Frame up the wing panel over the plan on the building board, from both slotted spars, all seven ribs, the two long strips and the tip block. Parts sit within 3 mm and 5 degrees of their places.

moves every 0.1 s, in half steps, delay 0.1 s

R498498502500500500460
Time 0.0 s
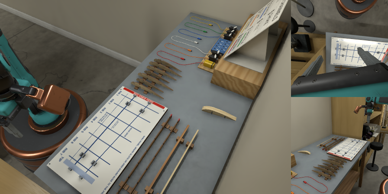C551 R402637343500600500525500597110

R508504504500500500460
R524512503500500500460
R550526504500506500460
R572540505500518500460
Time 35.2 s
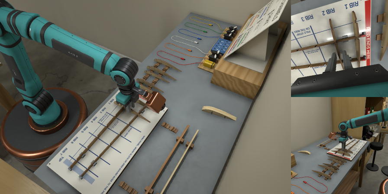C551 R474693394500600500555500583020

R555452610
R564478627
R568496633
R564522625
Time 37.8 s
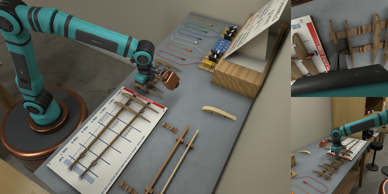C551 R491701428500600500555500583003

R498478500
R496454496
R489426486
R478412465
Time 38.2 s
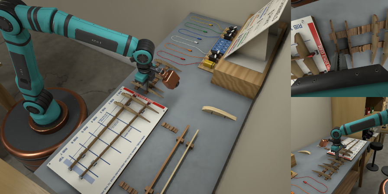C551 R491699428500600500555500584003

R461416434
R444434404
R433458385
R424476375
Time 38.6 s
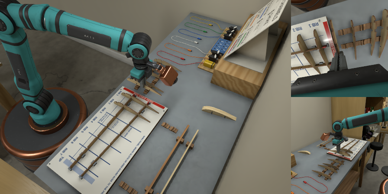C551 R486686418500600501555499583003

R422490371
R422496369
R422504369
R426516377
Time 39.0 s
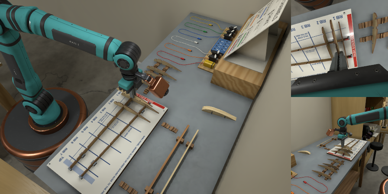C551 R476684401500600501555499583003

R437528395
R452538422
R470540453
R485534479
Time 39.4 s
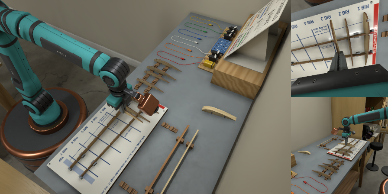C551 R465689382500600501555499583003

R494522492
hold
R498504500
hold
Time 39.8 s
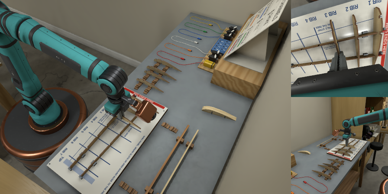C551 R464692380500600500555500584003

hold
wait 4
R500496504
hold
hold
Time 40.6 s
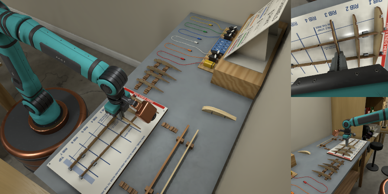C551 R464693380500600500555500583003

R498498502
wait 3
R500502500
R500506500
R500510500
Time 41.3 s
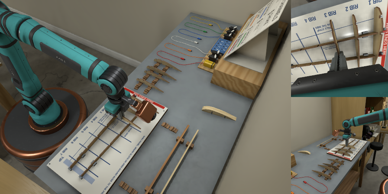C551 R464693380500600500555500583003

R498512500
R498512502
R498512502
R498512502
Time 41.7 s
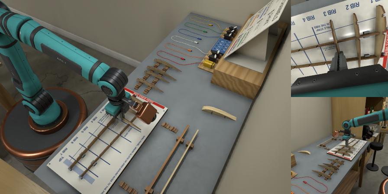C551 R465695380500600500555500583003

R498512502
R498512500
R498512500
R500512500
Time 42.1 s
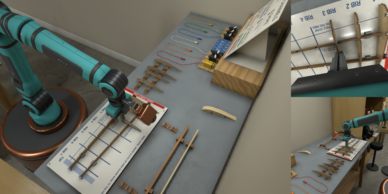C551 R465697380500600500555500583003

R500510502
hold
hold
R498500502
hold
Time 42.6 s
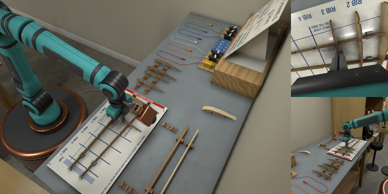C551 R465699380500600500555500584003

hold
R498500502500500500517
hold
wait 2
R498490500
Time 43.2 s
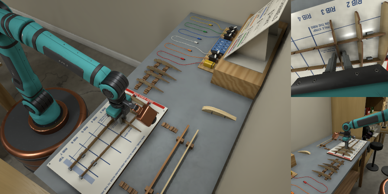C551 R465699380500600500555500584020

R498474500
R504452510
R515432529
R530428555
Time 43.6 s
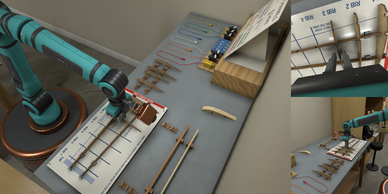C551 R465694381500600500555500583020

R548440584
R563460607
R571480619
R574490625
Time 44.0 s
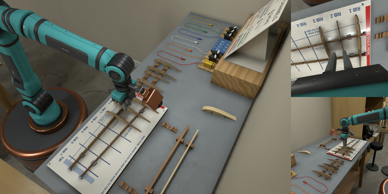C551 R474686395500600500555500584020

R574496627
R574496627
R574498627
R574498627
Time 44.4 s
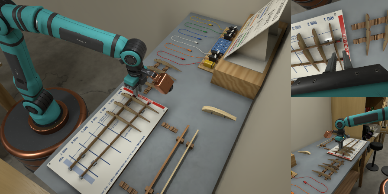C551 R484686412499600500555501584020

R574498627
R574500627
R574498627
R574502627
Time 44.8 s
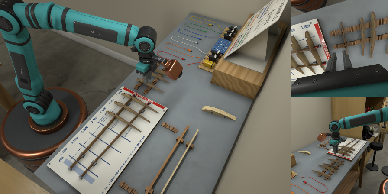C551 R495686432499600500555501584020

R574506625
R569520617
R561540601
R545556576
